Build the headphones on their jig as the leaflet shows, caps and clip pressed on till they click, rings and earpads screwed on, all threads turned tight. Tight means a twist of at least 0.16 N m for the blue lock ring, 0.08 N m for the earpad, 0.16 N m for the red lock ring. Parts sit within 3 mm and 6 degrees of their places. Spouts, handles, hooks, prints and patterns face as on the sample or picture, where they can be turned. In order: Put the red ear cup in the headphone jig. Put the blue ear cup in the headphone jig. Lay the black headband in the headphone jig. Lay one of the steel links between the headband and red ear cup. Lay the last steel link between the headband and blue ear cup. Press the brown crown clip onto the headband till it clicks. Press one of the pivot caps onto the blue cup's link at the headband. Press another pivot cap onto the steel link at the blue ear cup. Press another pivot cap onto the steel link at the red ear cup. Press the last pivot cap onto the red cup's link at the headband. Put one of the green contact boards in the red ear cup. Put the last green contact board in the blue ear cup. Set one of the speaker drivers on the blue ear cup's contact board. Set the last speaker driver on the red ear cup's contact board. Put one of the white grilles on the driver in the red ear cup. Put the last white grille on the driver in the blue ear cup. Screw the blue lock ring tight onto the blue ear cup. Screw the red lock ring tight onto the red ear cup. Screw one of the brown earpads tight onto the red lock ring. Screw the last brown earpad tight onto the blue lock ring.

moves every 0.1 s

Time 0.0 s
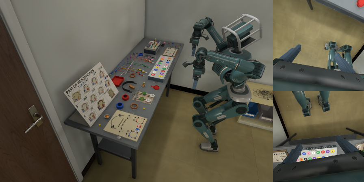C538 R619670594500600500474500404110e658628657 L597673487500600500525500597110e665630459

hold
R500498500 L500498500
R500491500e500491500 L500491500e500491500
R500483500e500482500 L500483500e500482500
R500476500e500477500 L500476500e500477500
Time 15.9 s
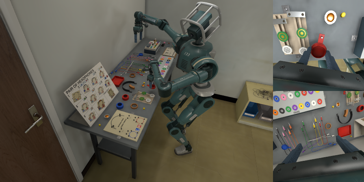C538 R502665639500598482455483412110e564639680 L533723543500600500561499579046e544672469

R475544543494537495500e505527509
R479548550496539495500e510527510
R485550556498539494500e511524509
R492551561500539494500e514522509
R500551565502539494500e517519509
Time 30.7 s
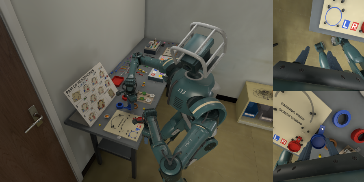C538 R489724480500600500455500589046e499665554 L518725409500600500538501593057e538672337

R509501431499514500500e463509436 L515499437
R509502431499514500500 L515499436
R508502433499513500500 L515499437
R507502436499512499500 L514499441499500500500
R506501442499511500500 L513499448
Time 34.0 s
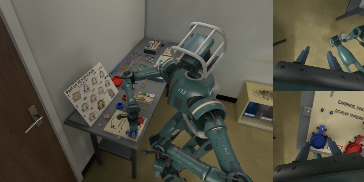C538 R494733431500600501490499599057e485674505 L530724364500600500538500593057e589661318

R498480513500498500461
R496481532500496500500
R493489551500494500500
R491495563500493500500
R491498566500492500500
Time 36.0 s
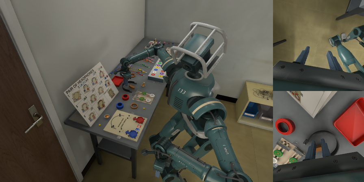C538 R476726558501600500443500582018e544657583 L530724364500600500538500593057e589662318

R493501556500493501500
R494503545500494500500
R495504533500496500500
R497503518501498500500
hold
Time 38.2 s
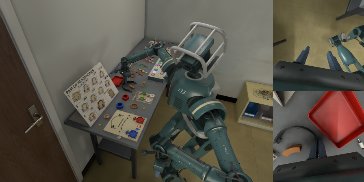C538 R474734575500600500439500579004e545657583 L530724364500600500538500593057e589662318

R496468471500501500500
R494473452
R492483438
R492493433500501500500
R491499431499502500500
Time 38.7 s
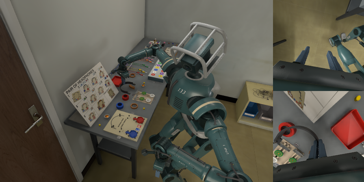C538 R471723550500600501440499580004e539658581 L530724364500600500538500593057e589662318

R492500430
R491500430499501499500e455510480
R492500430500501499500
R491499431500501500500
R492500431500502500500
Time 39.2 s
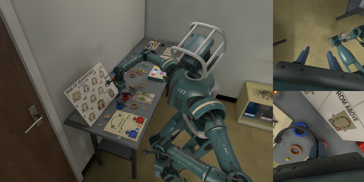C538 R467723513500600501442500581004e516664570 L530724364500600500538500593057e589662318

R491500431
R491500431
R492502435499501500500e463505454
R493504441
R494509454500501500500
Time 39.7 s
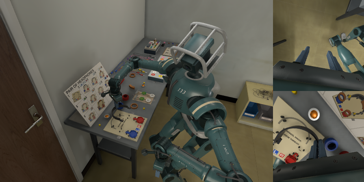C538 R463724479501600501444500583004e495668546 L530724364500600500538500593057e589661318

R496512469
R498510484
hold
hold
hold
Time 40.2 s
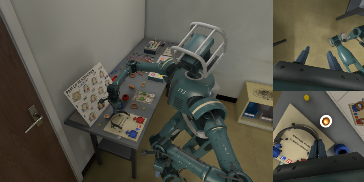C538 R462728471501600501444499583004e491670539 L530724364500600500538500593057e589661318

hold
R500503501
R500506501
R500510500
R500511500
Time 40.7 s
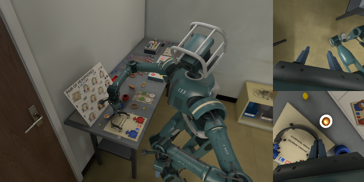C538 R462731471501600501444499583004e492671539 L530724364500600500538500593057e589661318

R500512500
R500512500
hold
R500503500500500501500
hold
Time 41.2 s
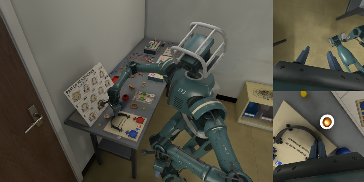C538 R462734471500600501444499583004e492673539 L530724364500600500538500593057e589661318

hold
R500500500500500500510
hold
hold
hold
R501498500
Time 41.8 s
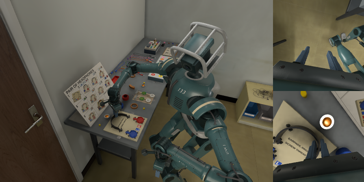C538 R462734471500600501444499583014e492673539 L530724364500600500538500593057e589661318

R501487500
R503476505500499500516
R511477521500495500500
R522485539500491500500
R528492552500489500500
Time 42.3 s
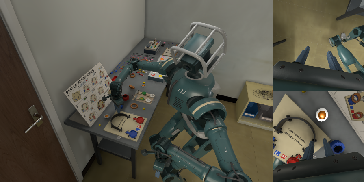C538 R466726479499600501439499579030e496669548 L530724364500600500538500593057e589661318

R531497556500489499500
R531500556500488499500
R532500556500488500500
R531500556501488500500
R531501556501488499500
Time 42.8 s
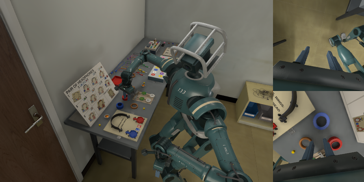C538 R482725508499600500424499564030e520664573 L530724364500600500538500593057e589661318

R532502556500488499500
R531502556500489500500
R529505552500489500500
R525509545500490500500e553485509
R518514532500492499500
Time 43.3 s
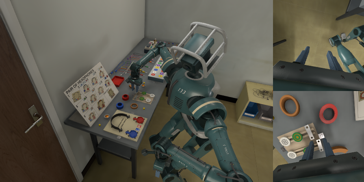C538 R498727535500600500412500548030e552654584 L530724364500600500538500593057e589661318

R511516521501494500500
R505512511
R502505504500499500500
hold
hold
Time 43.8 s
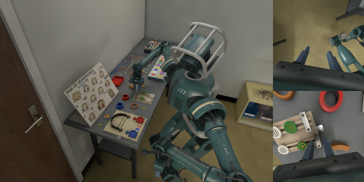C538 R501732541500600500410500543030e557653584 L530724364500600500538500593057e589661318

R500501499500501500500
R501504498
R501507499500501500500
R500509499500501500480
R500507500
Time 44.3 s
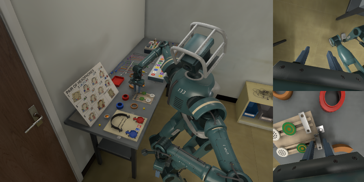C538 R501735540500600500410500544024e556653584 L530724364500600500538500593057e589661318

R500503500
hold
hold
hold
R500498499500499500494
R499490496500497500500
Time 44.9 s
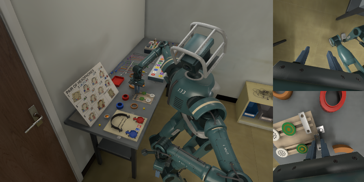C538 R501734540500600500410500544015e556653584 L530724364500600500538500593057e589661318

R498483490501493500500
R497484474501483500500
R494489457500472500500
R491494443500463499500
R490497436500459499500
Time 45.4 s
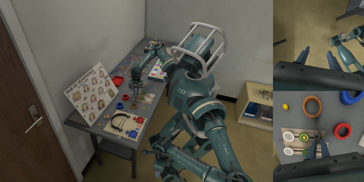C538 R498728521500600500400500500015e543657582 L530724364500600500538500593057e589661318

R490499432500457500500
R490499432500457500500e429521463
R490500432500456500500
R490499432500457500500
R491500436499459500500
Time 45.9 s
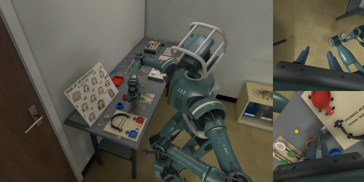C538 R493728486501600501429501430015e507668562 L530724364500600500538500593057e589662318

R491499442499463500500
R493499453499470500500
R495499465500478500500
R498500481500488500500
hold
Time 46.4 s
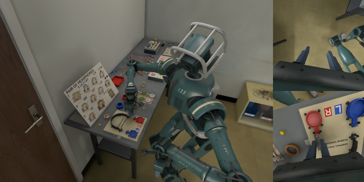C538 R490728467501600501463501407015e493671541 L530724364500600500538500593057e589662318

hold
hold
R500503500
R500507499500501500500
R500510500
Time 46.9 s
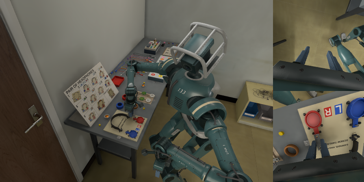C538 R490730467501600501462501407015e493672541 L530724364500600500538500593057e589662318

R500512500
R500512500
R500512500
hold
R501503500
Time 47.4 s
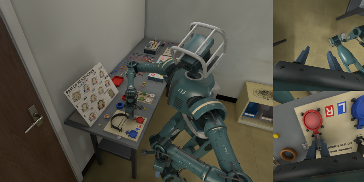C538 R490735467501600501462501407015e493675541 L530724364500600500538500593057e589662318

R500500500
hold
R500500500500500500511
hold
hold
hold
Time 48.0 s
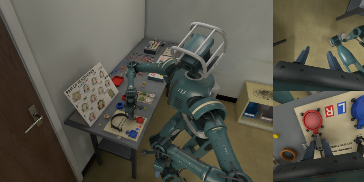C538 R490735467501600501462501407026e494675541 L530724364500600500538500593057e589662318

R500498501500501500500
R500489503500503500500
R501480507500507500500
R503479521500518500500
R505483537500530500500e520486537
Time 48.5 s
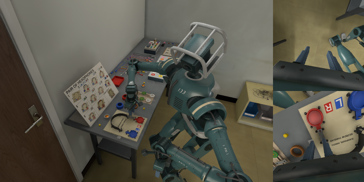C538 R491728473501600501445501416026e495672545 L530724364500600500538500593057e589662318

R508490554500541500500
R510495564500547500500
R511499569500551500500
R511501569500551500500
R510504566500549500500
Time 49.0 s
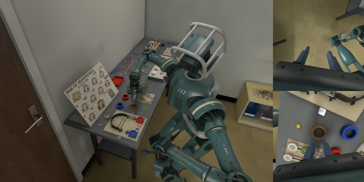C538 R496726507500600500401500487026e521665573 L530724364500600500538500593057e589662318

R508507560500545500500
R506513546500537500500
R504516530500527500500
R502512515500515500500
hold
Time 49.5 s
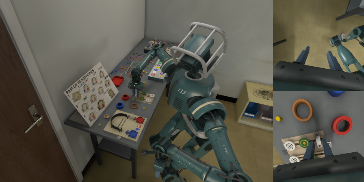C538 R499731524500600499407500537026e542658582 L530724364500600500538500593057e589662318

hold
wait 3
R500500499
hold
hold
hold
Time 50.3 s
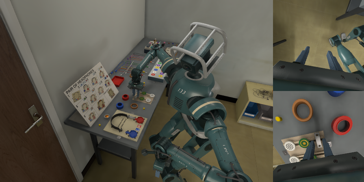C538 R499731524500600500407500536026e542658582 L530724364500600500538500593057e589662318

R500503500
R500506500500501500500
R500508500
R500509500500501500484
R500506500
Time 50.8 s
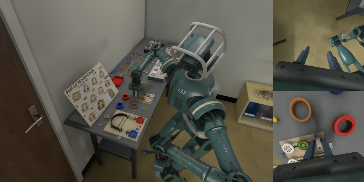C538 R499735524500600500407500537021e541658582 L530724364500600500538500593057e589662318

hold
hold
R500498499500499500500
R498489494500493500494
R496478485500486500500
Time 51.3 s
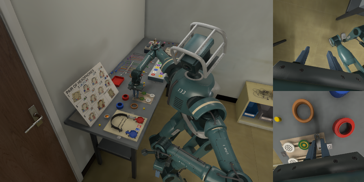C538 R498732522500600500405500531015e541659582 L530724364500600500538500593057e589662318

R492476468501479500500
R489481451501473499500e447514480
R486489439501469499500
R484495436500468500500
R485499435499469500500
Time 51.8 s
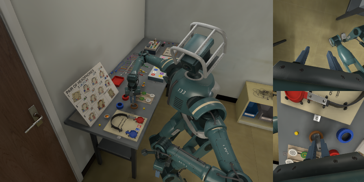C538 R492725495501600501402501481015e515666569 L530724364500600500538500593057e589662318

R484499434499469500500
R484499433500468500500
R485500434500468500500
R485500434499468500500
R485500435499469500500
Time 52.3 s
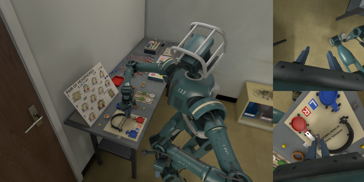C538 R484725460501600501428502431015e491671538 L530724364500600500538500593057e589662318

R486501438499470501500
R487503445499473501500
R489506457499478500500
R492509469499484500500
R496507483499491500500
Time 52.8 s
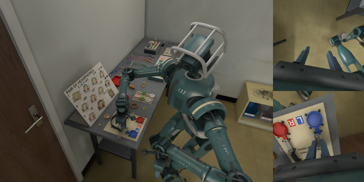C538 R478728437501600501461501408015e485672512 L530724364500600500538500593057e589662318

hold
hold
hold
hold
R500503501
R499506501500499501500
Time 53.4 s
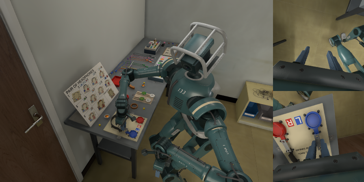C538 R478728437501600500462501408015e485672511 L530724364500600500538500593057e589662318

R499510500
R500511500
R501512500
R500512500
R500508500
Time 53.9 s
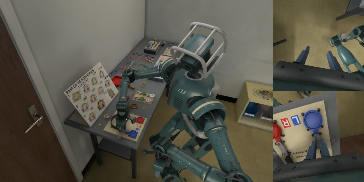C538 R478734437500600500463500407015e485675511 L530724364500600500538500593057e589662318

hold
hold
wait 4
R500501501500500500511
hold
R500500500
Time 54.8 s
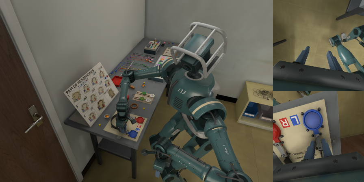C538 R478735437500600500463500407026e485675511 L530724364500600500538500593057e589662318

hold
R500493501
R500481505
R502476520500502500507
R504482543500504500500
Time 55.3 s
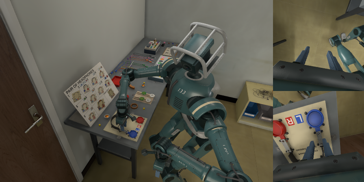C538 R478729440500600500462500408031e485672515 L530724364500600500538500593057e589662318

R505491561500505500500
R506496568500506500500
R506499569500506500500e526492566
R506500570501506500500e532490564
R506501570501506499500
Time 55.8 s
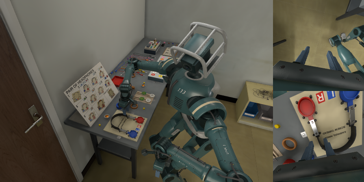C538 R481726474500600500453500412033e496668548 L530724364500600500538500593057e589661318

R507501569500506499500
R507500570500506500500
R507500571501506500500
R506500569501505500500
R506501569500505500500
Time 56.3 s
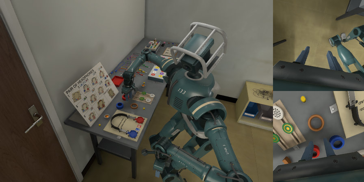C538 R485726511500600500444500417033e523663574 L530724364500600500538500593057e589662318

R506501569500506500500
R506500570501506500500
R506501567501506500500
R505502563500505500500
R505505554500505500500e530493504
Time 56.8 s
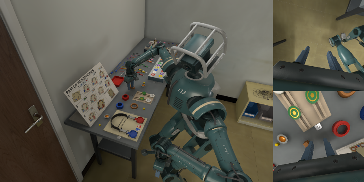C538 R488727546500600500436500423033e550655584 L530724364500600500538500593057e589662318

R504509541500504500500
R502509524
R501505511
R500501502501500500500
hold
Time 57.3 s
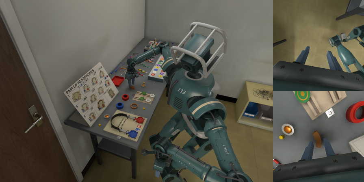C538 R489729558500600500433500426033e556654584 L530724364500600500538500593057e589662318

hold
hold
R500502500500501500500
R500505500500502500500
R500509500
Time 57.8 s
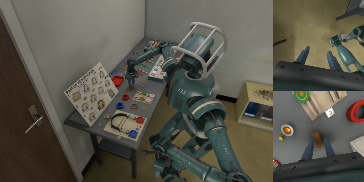C538 R489731558500600500432500427033e555654584 L530724364500600500538500593057e589662318

R500512499
R500513499
R500512500500500500475
R500508500
hold
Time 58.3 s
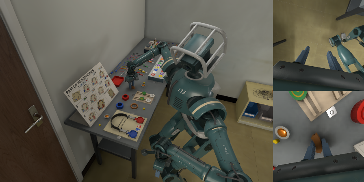C538 R489736557500600500432500427020e553654584 L530724364500600500538500593057e589662318

hold
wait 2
R500498500500501500500
R499488497500503500500
R496477490500506500500
R490474473500512500500
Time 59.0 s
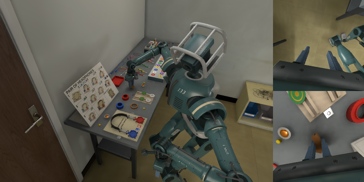C538 R488731556500600500429500430019e554654584 L530724364500600500538500593057e589662318

R484480455500517500500
R481488444500520499500
R479494439500522500500
R478498438499522500500
R478500438499522500500e445513477
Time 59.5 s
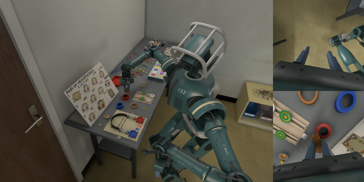C538 R479725528500600501409501459019e532661579 L530724364500600500538500593057e589662318

R478500438500523500500e445509472
R479499439500523500500e447509466
R479499438500522500500
R479499438499522500500
R478500438499522501500
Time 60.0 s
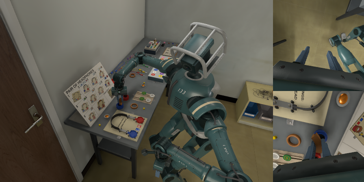C538 R467725495501600501400501498019e505666560 L530724364500600500538500593057e589662318

R479500439500522501500
R481499443500521500500
R482499448500519500500
R486500459499515500500
R490500469499511501500
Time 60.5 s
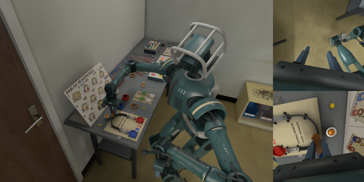C538 R458725467501600501405501532019e489669535 L530724364500600500538500593057e589662318

R494500483
R497500494500502500500
hold
hold
R501502500
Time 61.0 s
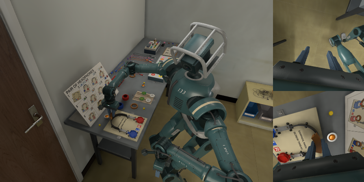C538 R456725463501600501407500537019e488669530 L530724364500600500538500593057e589662318

R501506501
R501509501
R501511501
R500511500
R500511500
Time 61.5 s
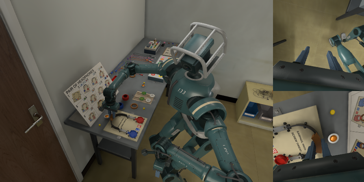C538 R457730463501600501407500537019e488671531 L530724364500600500538500593057e589662318

R500511500
R500512500
R500512500
R500510500
R500508500
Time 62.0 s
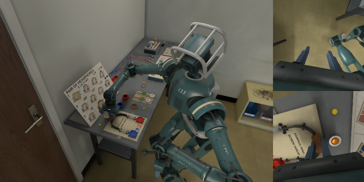C538 R457734463501600501407500537019e489673530 L530724364500600500538500593057e589662318

hold
hold
R500504500
R500501500500500500510
R500500500
hold
